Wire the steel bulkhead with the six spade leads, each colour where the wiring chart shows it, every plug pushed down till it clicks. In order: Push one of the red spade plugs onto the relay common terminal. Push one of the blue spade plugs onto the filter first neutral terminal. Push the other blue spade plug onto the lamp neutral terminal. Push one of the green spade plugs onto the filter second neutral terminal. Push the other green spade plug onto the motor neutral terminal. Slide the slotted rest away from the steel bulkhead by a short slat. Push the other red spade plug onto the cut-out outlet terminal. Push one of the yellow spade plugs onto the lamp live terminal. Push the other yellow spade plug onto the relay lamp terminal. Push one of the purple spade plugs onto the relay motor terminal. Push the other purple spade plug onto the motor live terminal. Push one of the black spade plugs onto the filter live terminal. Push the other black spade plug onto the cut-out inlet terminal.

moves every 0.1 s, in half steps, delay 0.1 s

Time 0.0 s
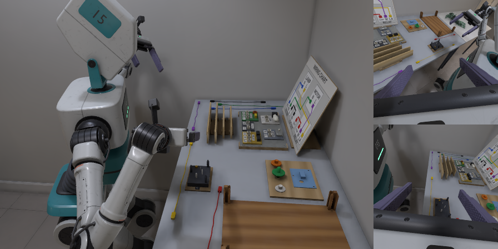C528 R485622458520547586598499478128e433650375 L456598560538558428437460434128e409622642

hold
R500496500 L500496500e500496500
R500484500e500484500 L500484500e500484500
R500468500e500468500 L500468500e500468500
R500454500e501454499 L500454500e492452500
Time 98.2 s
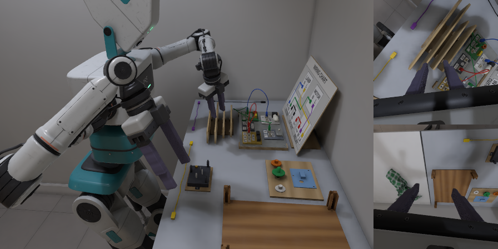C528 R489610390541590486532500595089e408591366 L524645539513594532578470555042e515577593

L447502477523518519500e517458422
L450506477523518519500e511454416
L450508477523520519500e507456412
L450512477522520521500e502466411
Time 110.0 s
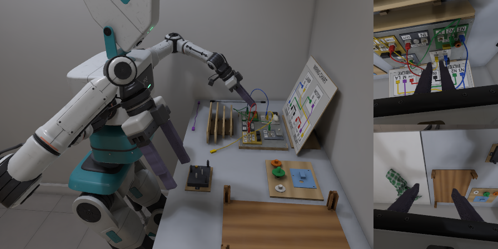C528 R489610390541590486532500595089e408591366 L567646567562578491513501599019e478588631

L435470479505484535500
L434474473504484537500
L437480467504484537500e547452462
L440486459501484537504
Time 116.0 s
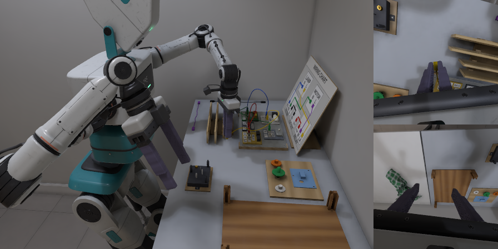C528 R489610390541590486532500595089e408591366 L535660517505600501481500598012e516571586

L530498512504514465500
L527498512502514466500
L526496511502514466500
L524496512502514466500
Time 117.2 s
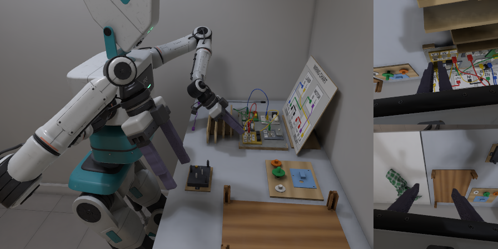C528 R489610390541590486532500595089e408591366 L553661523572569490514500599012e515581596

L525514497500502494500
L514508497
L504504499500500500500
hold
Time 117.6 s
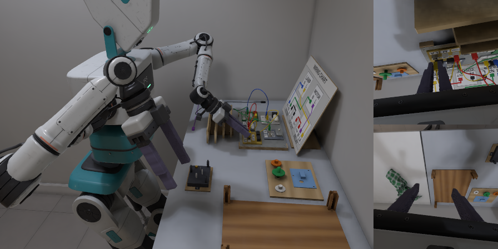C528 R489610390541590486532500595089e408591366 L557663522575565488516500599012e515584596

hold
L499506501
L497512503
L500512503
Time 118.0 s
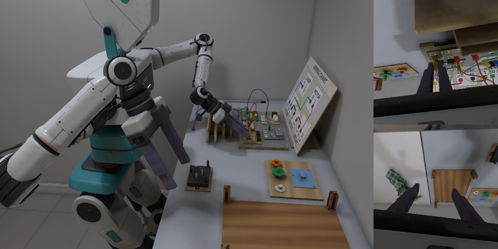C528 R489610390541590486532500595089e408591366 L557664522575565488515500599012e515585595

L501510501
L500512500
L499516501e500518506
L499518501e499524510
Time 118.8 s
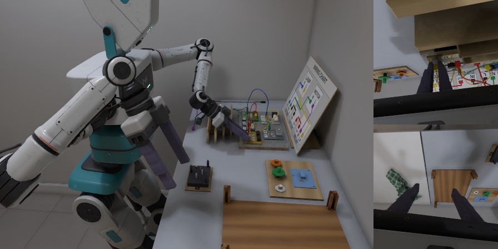C528 R488610390541590486532500595089e408591366 L557667522577563488515500599012e515591596

hold
hold
L499514501
L499504501502500507510
L499502501502500507507
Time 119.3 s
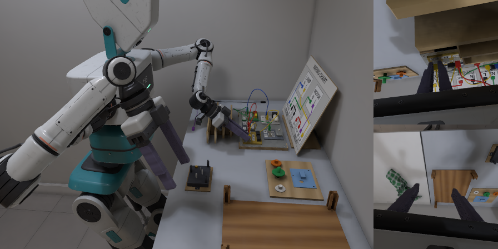C528 R489610390541590486532500595089e408591366 L557667522576564488515500599012e515590596

hold
hold
L496498499
L480488503
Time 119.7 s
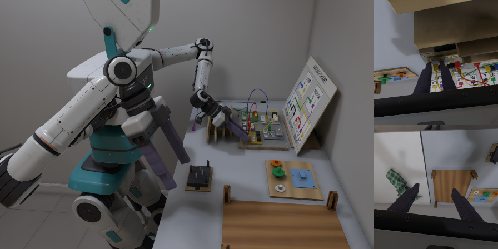C528 R489610390541590486532500595089e408591366 L557667522575566489515500599019e515590597

L463478506
L452470509501496504500e499480501
L448468511502490510500
L455470512502482518500
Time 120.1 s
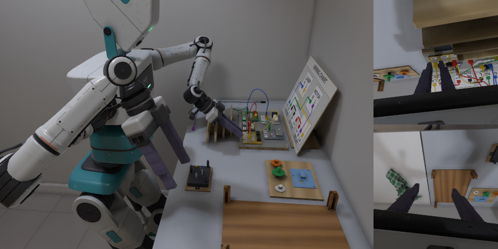C528 R489610390541590486532500595089e408591366 L547661524572568491512500599019e514587597

L466476515502474524500
L472480518502472527500
L473480519502474527503
L472480523499474527500
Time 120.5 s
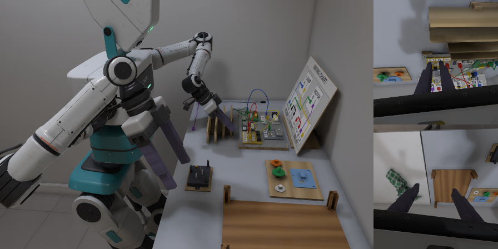C528 R489610390541590486532500595089e408591366 L540656528558581505492500600019e515582595

L474482525496472527505e490480513
L475484526496472527500e488480519
L474486527495474526500
L472488529493474524500
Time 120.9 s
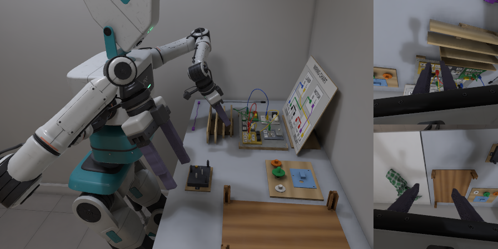C528 R489610390541590486532500595089e408591366 L534652533539591511472500596024e512578599

L471488530492474526504
L471492530491474527500
L472494532491474524500
L471496533489472523500
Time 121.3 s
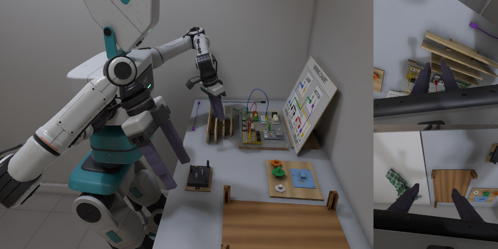C528 R489610390541590486532500595089e408591366 L527650540519598510453500589028e507579608

L468496533486472523504
L468498533486474523500
L470500532485474522500
L470504532485474522500
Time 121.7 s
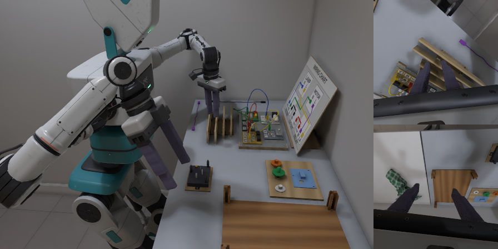C528 R489610390541590486532500595089e408591366 L520650547501600501436500577032e497583618

L468504533483474520504
L468506533482474519500
L467508532481474517500
L468510530481474517500
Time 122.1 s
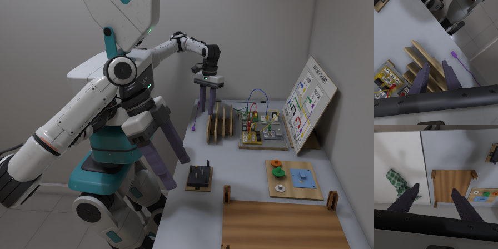C528 R489610390541590486532500595089e408591366 L513651554488598485422500562036e483589629

L469510529479474516500
L472514529478474515500
L472516529478472515500
L474518525479472513500
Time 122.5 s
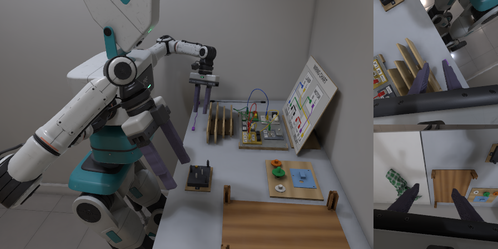C528 R489610390541590486532500595089e408591366 L506654560483592465411500545036e464594636

L475520523478474512500
L478522520476474510500
L481524517476474508500e422516503
L486528514475474506500e428514500
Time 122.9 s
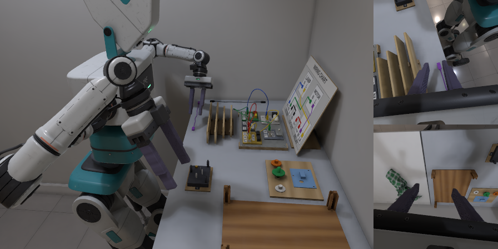C528 R489610390541590486532500595089e408591366 L501659565485583446403500526036e446597638

L492528509476476505500e442512497
L496518504486484503500
hold
hold
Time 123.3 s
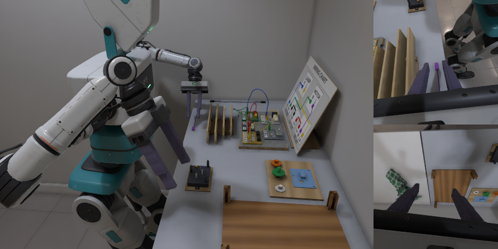C528 R489610390541590486532500595089e408591366 L500663566491575435401500514036e437599637

hold
L499500501
hold
L499508496500500500488
L497522489
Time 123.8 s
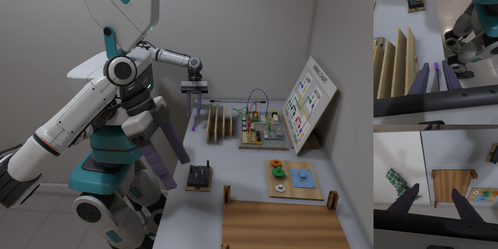C528 R489610390541590486532500595089e408591366 L500663565491575435401500514036e438599637

L497532486
L498534487501500501500
L498532490
L498526493
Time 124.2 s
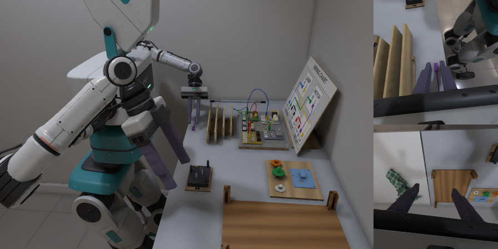C528 R489610390541590486532500595089e408591366 L499670563490576435401499514024e441598638

L500520497
L500516500
L500512500
hold
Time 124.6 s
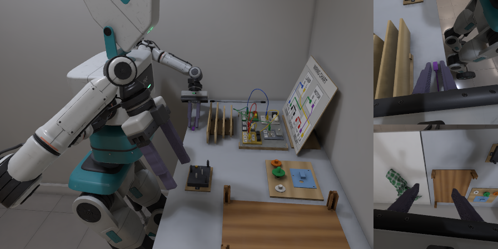C528 R489610390541590486532500595089e408591366 L499674562490576435401499514024e443597638

hold
L500500500500500500476
hold
hold
hold
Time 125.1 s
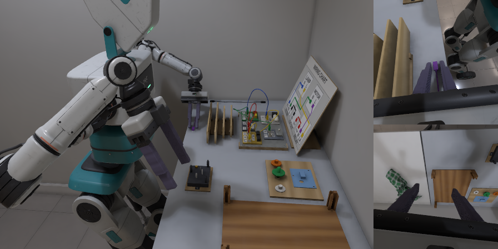C528 R489610390541590486532500595089e408591366 L499674562490576435401499514012e443597638

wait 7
L499500499
hold
hold
hold
L500480500503502500500
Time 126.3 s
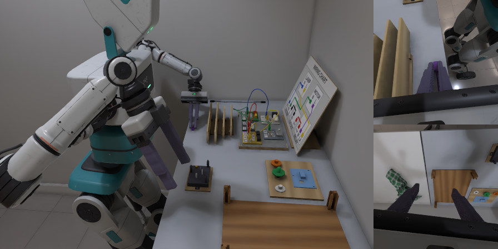C528 R489610390541590486532500595089e408591366 L499674562490576435401499514012e443597638

L499458496507506498500
L497444483514514497500
L494436466521522495500
L491436449523526494500
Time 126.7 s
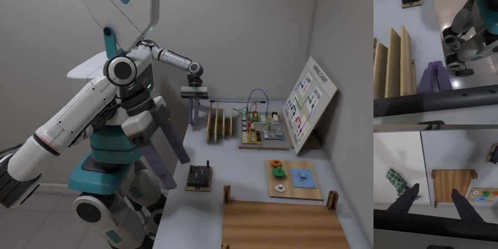C528 R489610390541590486532500595089e408591366 L499665559487581443402500521012e447596638

L487438435520526494500
L484442424515526493500
L481446418514524494500
L480452414511522494500e625458451
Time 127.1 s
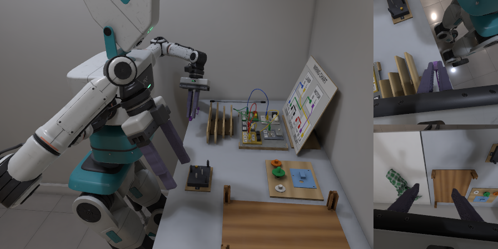C528 R489610390541590486532500595089e408591366 L496651545482590459408500540012e471592634

L480456411508522494500
L480460411507520496500
L480462408506520497500
L481466407504520496500
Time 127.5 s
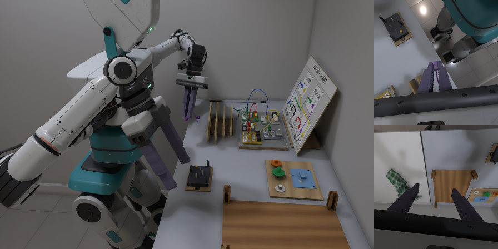C528 R489610390541590486532500595089e408591366 L492642525480593470416499554012e498580617

L481468407504520496500e577442388
L483468406504520496500
L485470406506520494500
L490472404504520493500
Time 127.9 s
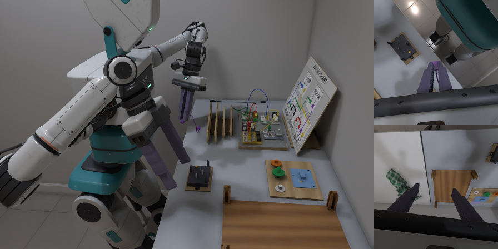C528 R489610390541590486532500595089e408591366 L489635504479595478426499567012e514568590

L491472403504522493500
L495474404505522491500
L501478404505522489500e496470377
L514482405508524486500e485472380
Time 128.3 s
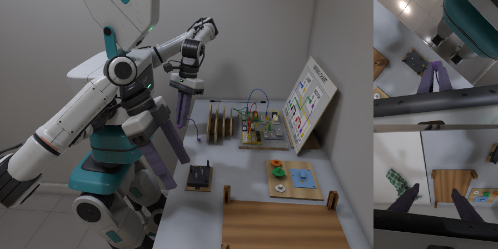C528 R489610390541590486532500595089e408591366 L488629483482597487438499578012e517561561

L526486409508524483500
L541494423509524479500
L555502442509524476500
L567512468509524473500
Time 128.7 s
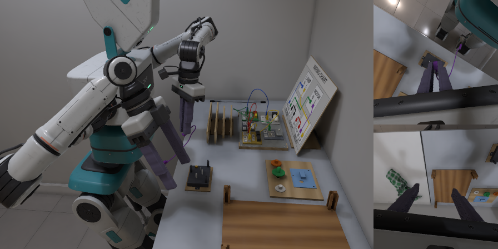C528 R489610390541590486532500595089e408591366 L494626465493600498453499588012e512558538

L575518491509522470500
L581524517509522470500
L579530537508522472500e505492521
L573534559507520473500e511490544
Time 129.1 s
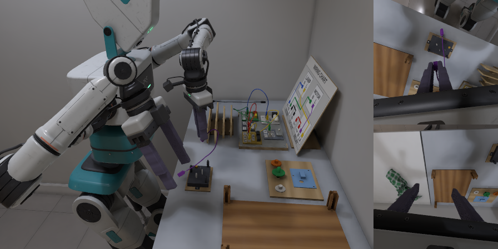C528 R489610390541590486532500595089e408591366 L511631465515599505469500595012e511558537

L567534575507520473500e515492559
L558534581504518476500e514494569
L551534585504518479500e513496573
L546532588504516482500e511500578
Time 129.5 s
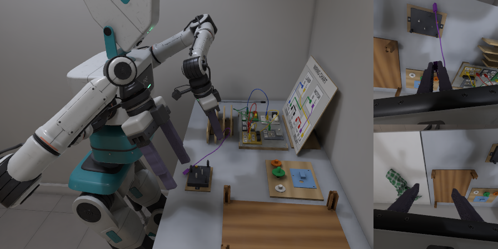C528 R489610390541590486532500595089e408591366 L524639481534594505484501599012e514556552

L543532588504514482500e507502579
L541532590502514480500e503506581
L540530588501514482500e500510586
L540530588501514482500e496514588
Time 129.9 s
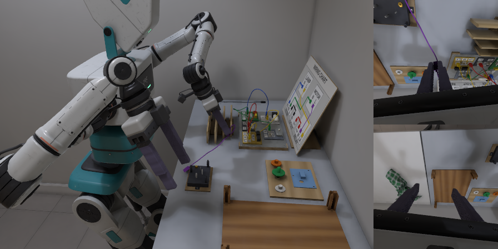C528 R489610390541590486532500595089e408591366 L534646501548588501496500600012e515558571

L540532588501514482500e492520589
L541534587500512477500e489528589
L545534583498512476500e486550595
L552534567498512473500e489586598
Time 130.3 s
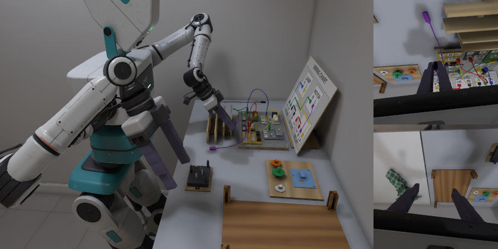C528 R489610390541590486532500595089e408591366 L542653521561579495507500600012e512565592

L556536551497512472500e485604588
L553532529498508476500e488588558
L547524509498504484500e495564523
L538520498e500540508
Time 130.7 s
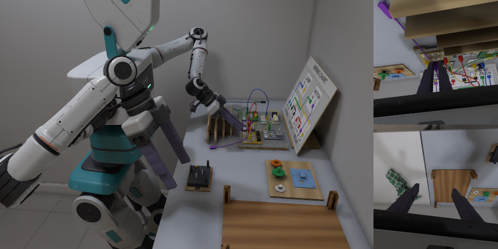C528 R489610390541590486532500595089e408591366 L553660530573567490514500599012e509584605

L527514495500500497500e503522503
L516506498
hold
hold
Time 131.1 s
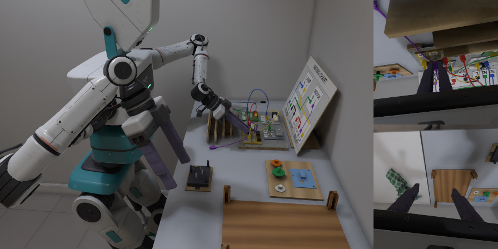C528 R489610390541590486532500595089e408591366 L558663530575566489514500599012e510587605

hold
hold
L500508497
L499514496
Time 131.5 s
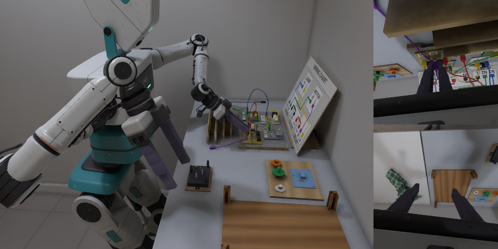C528 R489610390541590486532500595089e408591366 L558663530575566489514500599012e510587605

L500514497
L500512500
L499512499
L499516499
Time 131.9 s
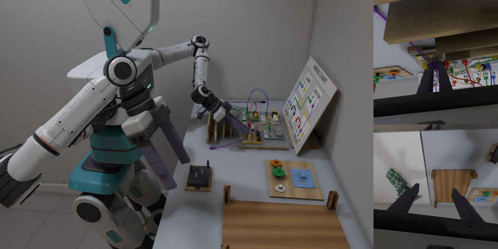C528 R489610390541590486532500595089e408591366 L559666529575565490514500599012e511589604

L497520500
L497524500
L497528500
L497532500
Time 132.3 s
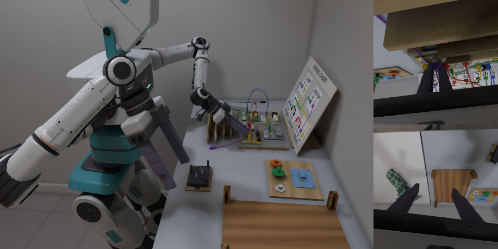C528 R489610390541590486532500595089e408591366 L558667529576564490514499599012e511591603

Le499516504
hold
L497526500500502508500
hold
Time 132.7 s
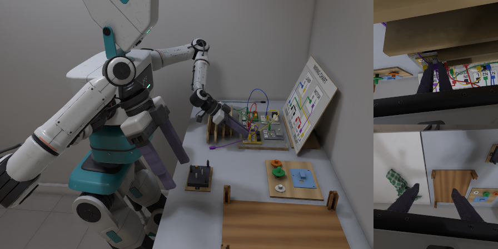C528 R488610390541590486532500595089e408591366 L558667529577563490514499599012e511592604

hold
L497516500
L497506500500502508510
L497504500502502507507
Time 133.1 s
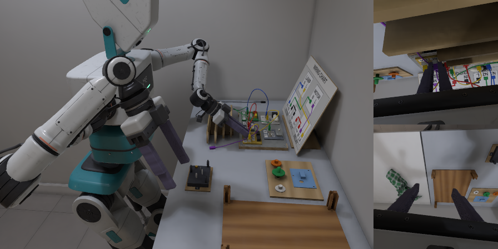C528 R489610390541590486532500595089e408591366 L559667529576564489514500599012e510592605

hold
L499504499500500503500
hold
hold
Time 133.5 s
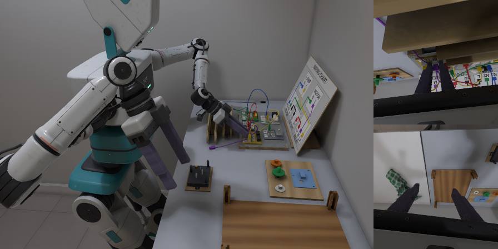C528 R489610390541590486532500595089e408591366 L558668529575565489515500599019e510591605

L497498500
L484486502
L470470505
L465466505502500510500e492470506
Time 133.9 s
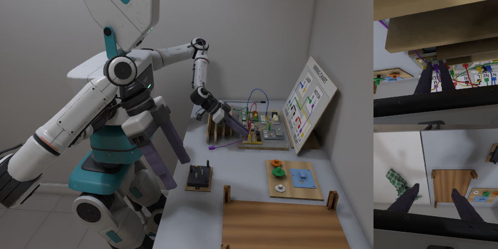C528 R489610390541590486532500595089e408591366 L556665529575566489515500599019e509590606

L465470502505498521500
L469476495505498530500
L473484488505500535503
L474490484506500537500
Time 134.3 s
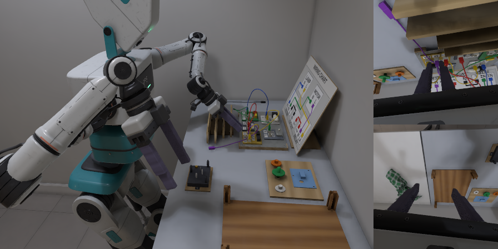C528 R489610390541590486532500595089e408591366 L548659529563577491514500599019e508582606

L473492479506500537500
L473494479506500537500
L473496479505500538500
L473496479506498539500e516484463
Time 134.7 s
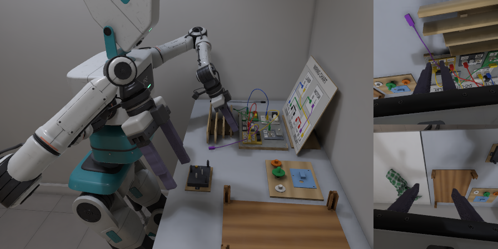C528 R489610390541590486532500595089e408591366 L543657525539592495514500599022e511577600

L471498481506498539504e516486463
L471500481506500537500
L471500484506500537500
L471500484505500538500
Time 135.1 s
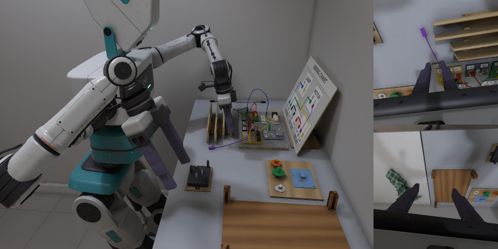C528 R489610390541590486532500595089e408591366 L537657520511599499514499599026e515575592

L473502485504500537504
L473504488505498535500
L473504491506498537500
L474504495505500538500
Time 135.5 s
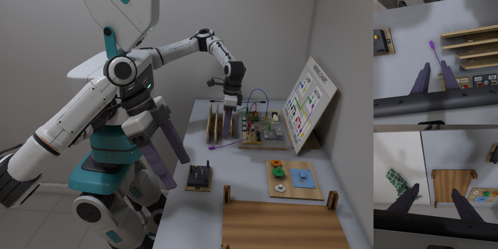C528 R489610390541590486532500595089e408591366 L531657517482598502513500599030e519579585

L474504498504500537500
L476506499505500535500
L477508500506500537500e512526462
L480510503506498537500
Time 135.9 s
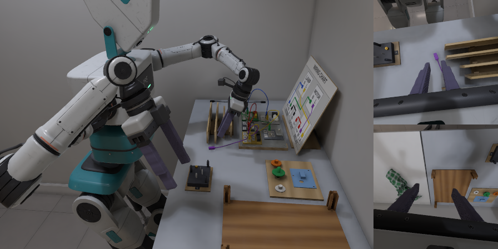C528 R489610390541590486532500595089e408591366 L525658516455589505513501599030e522586577

L482514505506498537500
L486520506506500537500
L492522503505500532500
L494514500503500520500
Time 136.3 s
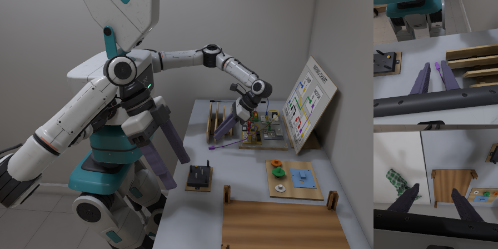C528 R489610390541590486532500595089e408591366 L522662517431572508512500599030e524595569

hold
L499500501500500500500
hold
L500504500500500500495
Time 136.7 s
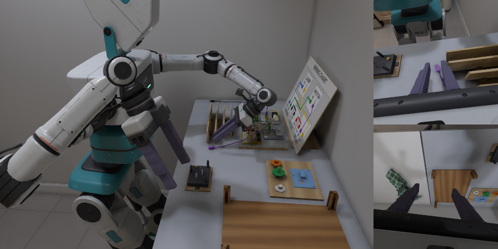C528 R489610390541590486532500595089e408591366 L521663517427568508512500599030e524597567

L493516502
L487528504
L486534506
L487532504
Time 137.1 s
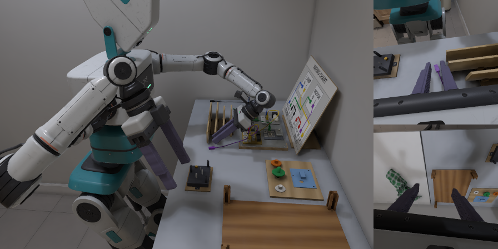C528 R489610390541590486532500595089e408591366 L519667518427568509512500599025e523600569

L492528503501500499500
L496524501e500504497
L497520500
L499514499
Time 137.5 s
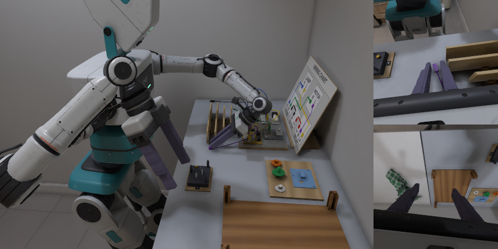C528 R489610390541590486532500595089e408591366 L517673518428568509512500599025e523601568

hold
L500502500
L500500500500500500475
hold
hold
